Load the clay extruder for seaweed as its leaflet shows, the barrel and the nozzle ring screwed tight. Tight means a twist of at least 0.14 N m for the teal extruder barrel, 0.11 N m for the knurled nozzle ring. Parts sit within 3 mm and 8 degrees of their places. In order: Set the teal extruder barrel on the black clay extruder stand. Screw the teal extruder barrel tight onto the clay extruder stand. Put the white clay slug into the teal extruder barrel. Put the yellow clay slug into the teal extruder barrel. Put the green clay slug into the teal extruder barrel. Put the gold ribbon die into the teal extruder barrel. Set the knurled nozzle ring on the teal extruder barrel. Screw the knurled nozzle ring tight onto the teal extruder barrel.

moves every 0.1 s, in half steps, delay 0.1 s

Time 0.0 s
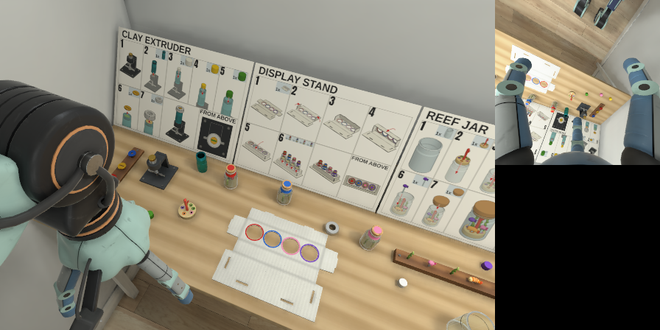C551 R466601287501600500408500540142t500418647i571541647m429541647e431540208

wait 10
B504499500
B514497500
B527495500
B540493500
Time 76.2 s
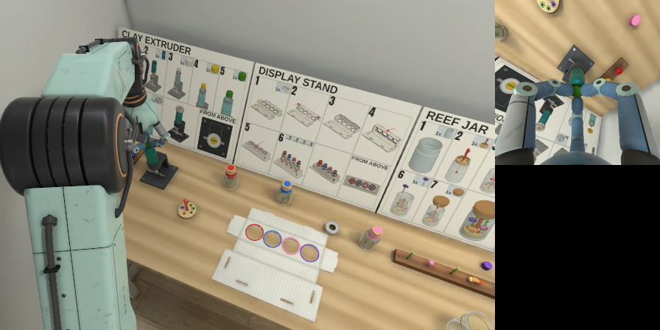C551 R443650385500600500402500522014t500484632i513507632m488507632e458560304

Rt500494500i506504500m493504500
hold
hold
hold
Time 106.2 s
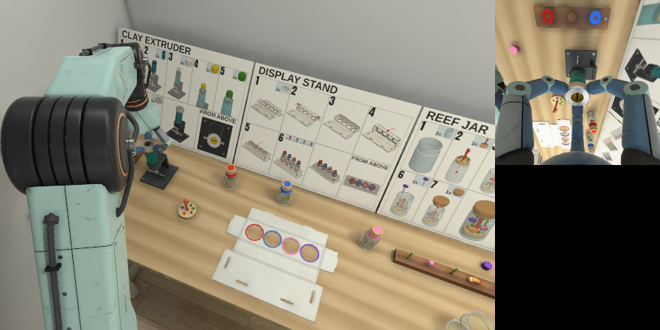C551 R443652385500600500588500547031t500476632i520511632m480512632e458560305

R500500500500610500500
R500498498500608500500
R498498500500610500500
R498498500500610500500
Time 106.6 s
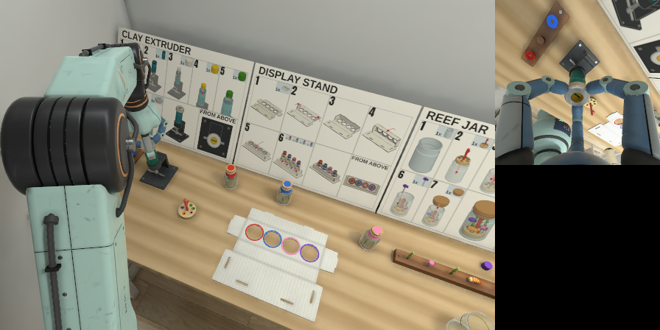C551 R443652385500600500594500467031t500476632i520511632m480511632e458560305

R500498500500608498500
R500500500500602498500t500505498i492495495m507495496
R500498500500564500500t500502500i497498499m503498499
R500498500500516500500t500499500i501500500m499501500
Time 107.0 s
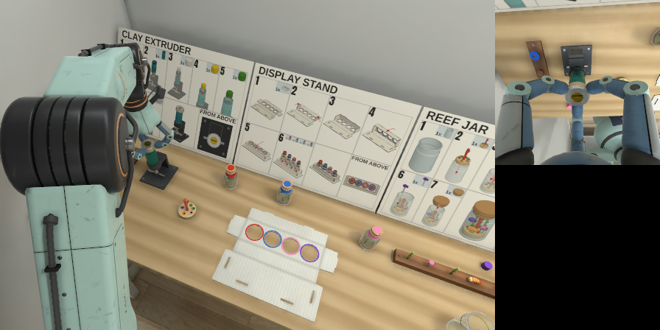C551 R443652385500600500545500411031t500476632i521511632m480511632e458560305

R500500500500464500500t500497500i502502500m497502500
R500500500500422500500t500496499i503502499m497502499
R500500500500406500500
R500500500500404500500
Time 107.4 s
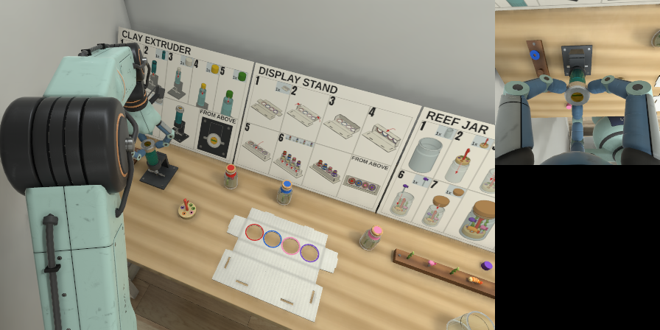C551 R443652385500600500567500426037t500473632i523513632m478513632e458560305

R500500500500402500500i501501500m498501500
R500500500500402502500t500500501i501501501m499501501
R500500500500402502500m499501501
R500500500500402500500
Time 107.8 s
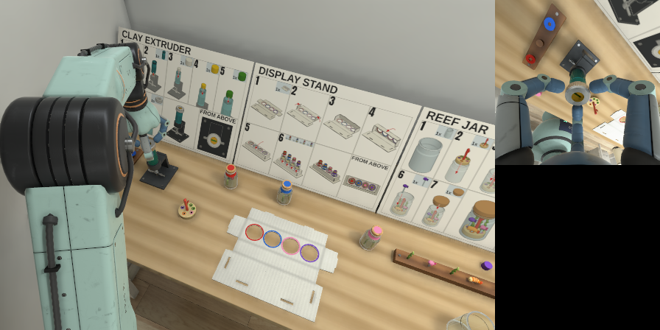C551 R443652385500600500600500498041t500471632i525514632m476514632e458560305

R500500500500402500500
R500500500500402500500
R500500500500402500500
R500500500500402500500
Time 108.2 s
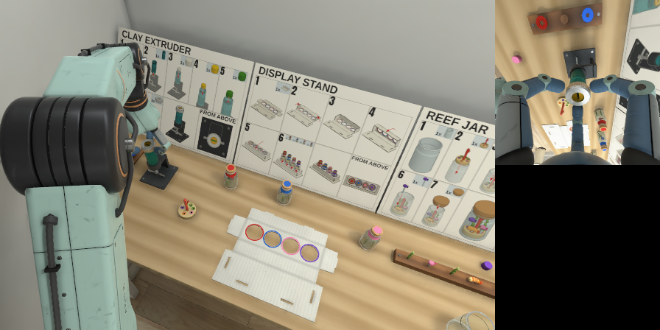C551 R443652385500600500575500566041t500471633i525514632m475515633e458560305

R500500500500402502500
R500500500500404502500t500506500i496498500m504497500
R500500500500402500500
R500500500500408500500i496498500m504497500
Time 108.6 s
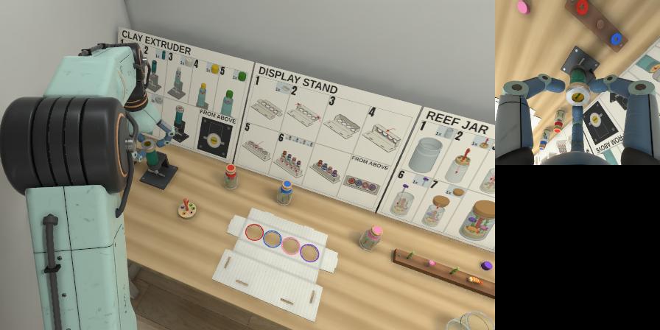C551 R443652385500600500511500599037t500474633i523513633m477513633e458560305

R500500500500444500500t500500499i498499500m502499500
R500500500500480500500t500501498i496497497m505498497
Rt500505497i492495495m509496495
Rt500508496i488493493m513494492
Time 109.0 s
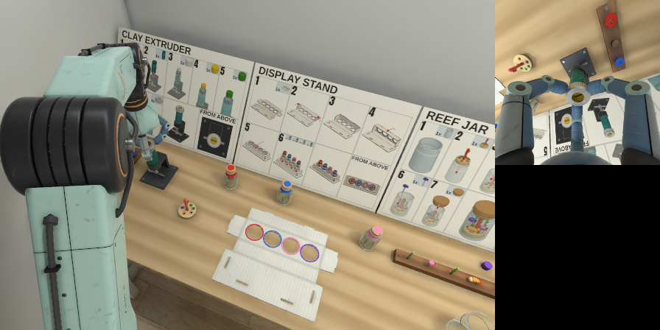C551 R443652385500600500476500597034t500476632i522513633m478512633e458560305

R500500500500506500500t500507497
R500500500500538500500i490494494m511495494
R500500500500570500500m511494494
R500500500500584500500
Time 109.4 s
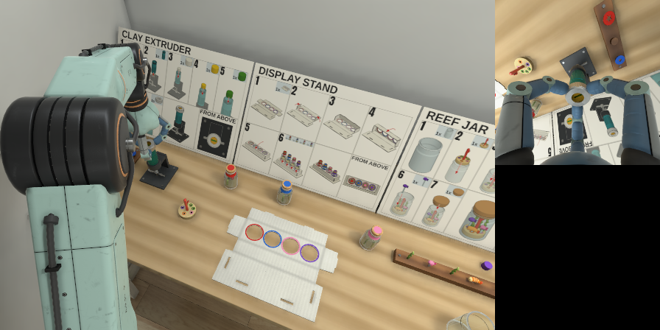C551 R443652385500600500495500600031t500477632i521511632m480512632e458560305

R500500500500588500500i489495494
R500500500500588500500
R500500500500586498500
R500500500500574498500
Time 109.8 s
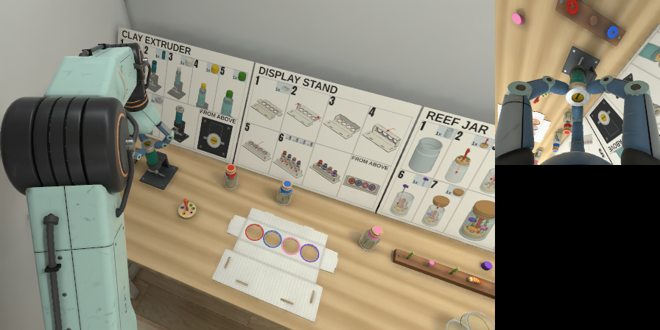C551 R443652385500600500557500582031t500477632i521511632m480512632e458560305

R500500500500564500500
R500500500500558500500
R500500500500556500500
R500500500500556500500t500505497i491496495m508495495
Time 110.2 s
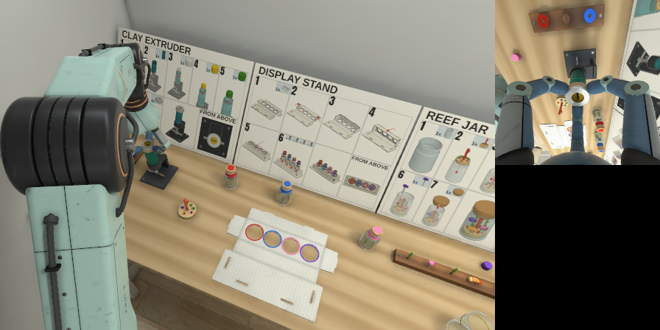C551 R443652385500600500587500550031t500477632i521511632m480512632e458560305

R500500500500558500500t500506497i490495494m509494494
R500500500500558500500t500503498i492497496m506496496
R500500500500558498500t500504498i491496496m508495496
R500500500500556498500i493497496m507496496
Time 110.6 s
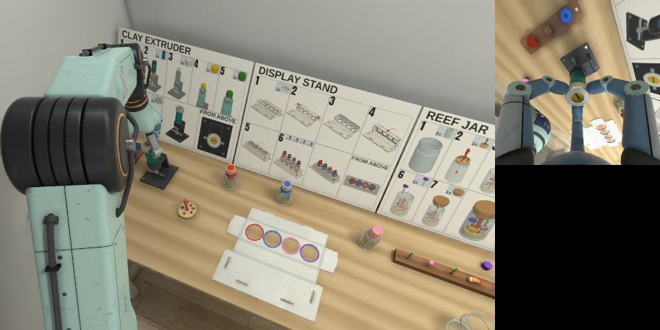C551 R443652385500600500600500503031t500476632i521511632m479511632e458560305

R500500500500556500500i491497496m508495496
R500500500500558500500t500504498i492497496m507496496
R500500500500556500500m506495496
R500500500500556500500t500505498i491498496m507494496
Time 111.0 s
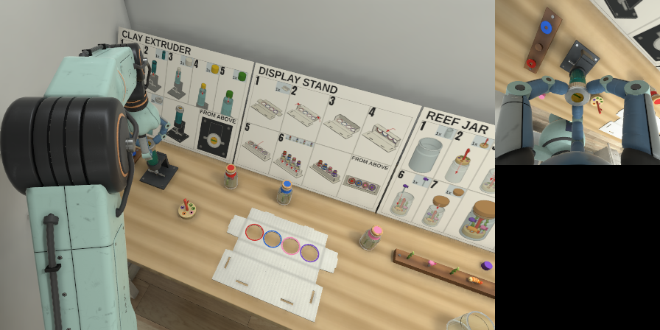C551 R443652385500600500592500461031t500476632i522510632m480512632e458560305

R500500500500556500500t500506497i489498495m508492494
R500500500500542500500t500507497i488498494m509491494
R500500500500492500500
R500500500500478500500m508490494
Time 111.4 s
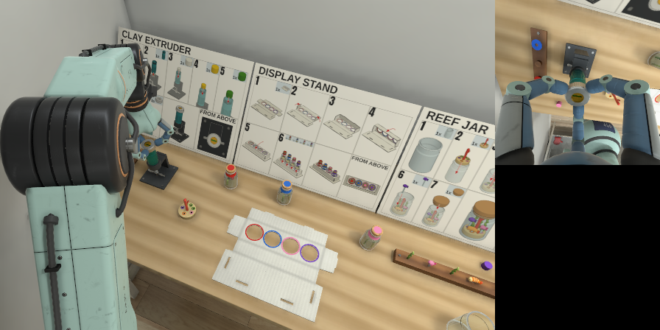C551 R443652385500600500576501435031t500476632i522509632m481513632e458560305

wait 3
Rt500505497i491498496m507493495
R500500500500502500500t500502499i496499498m503497498
Rt500499500i501500500m499500500
Rt500497500i503502500m498501500
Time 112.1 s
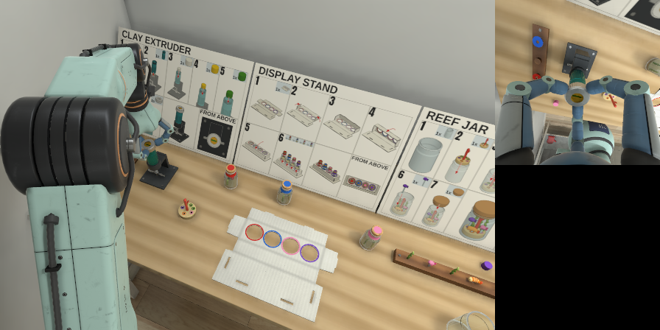C551 R443652385499600500581501441032t500476632i521510631m479512632e458560305

Rt500495500i504503500m496502500
Rt500493501i505505500m494503500
Rt500495501i504504501
R500496500
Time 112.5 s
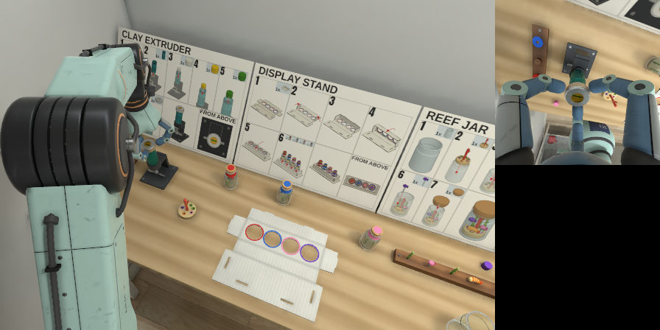C551 R443652385500600500581501441044t500469632i526514632m475515632e458560305

R500476500
R499452496
R503430475
R505420451
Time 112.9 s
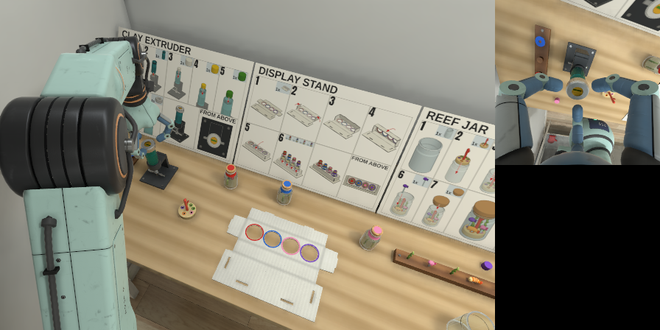C551 R443645384500600501581501441047t500468633i527516632m473516632e458557300

R507424434
R507440430
R507460447498500498500
R504476467
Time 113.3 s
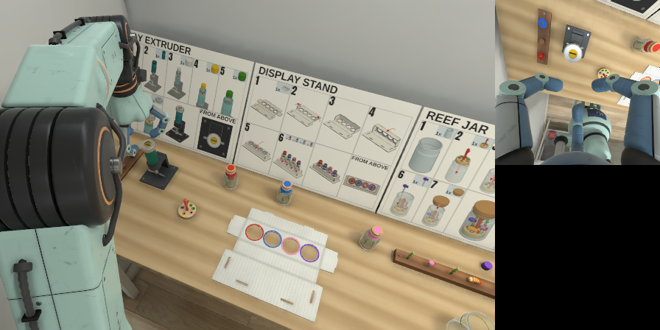C551 R445630371500600501581501441048t500468633i527516632m472516632e461549286

R502490486
R501498496
hold
R500502500
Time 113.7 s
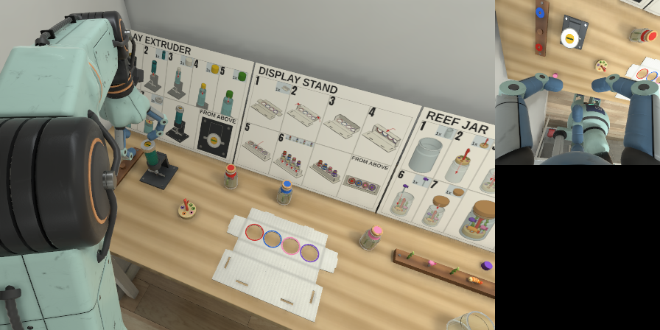C551 R445628368500600500581500441048t500468633i527516632m472516632e461548284

hold
hold
hold
hold
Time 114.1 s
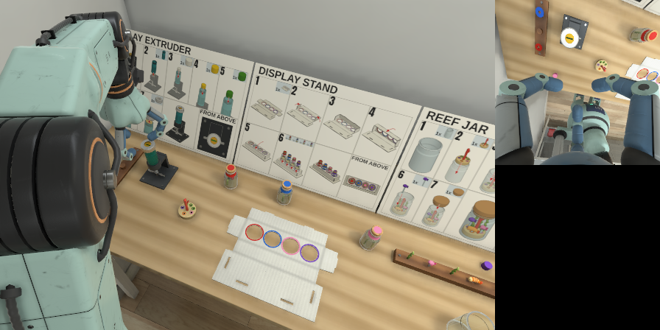C551 R445629368500600500581500441048t500468633i527516632m472516632e461548285

hold
hold
hold
hold
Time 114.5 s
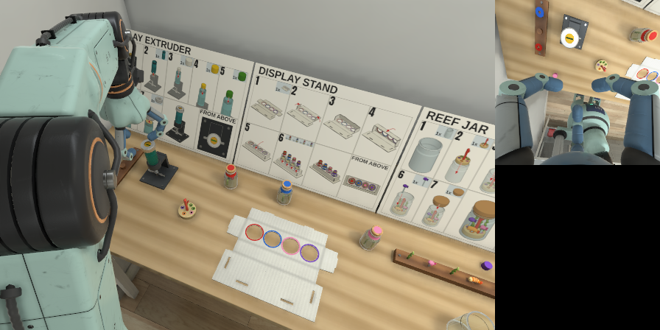C551 R445629368500600500581500441048t500468633i527516632m472516632e461548285

hold
hold
hold
hold
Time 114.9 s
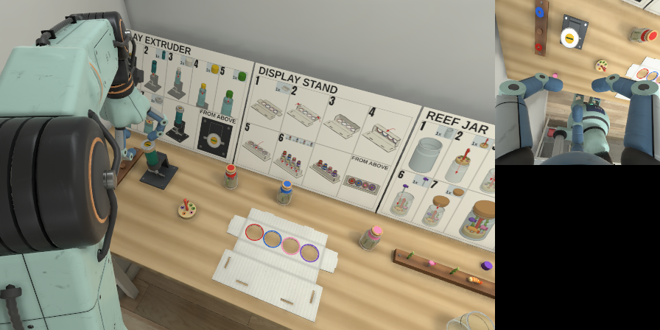C551 R445629368500600500581500441048t500468633i527516632m472516632e461548285

done
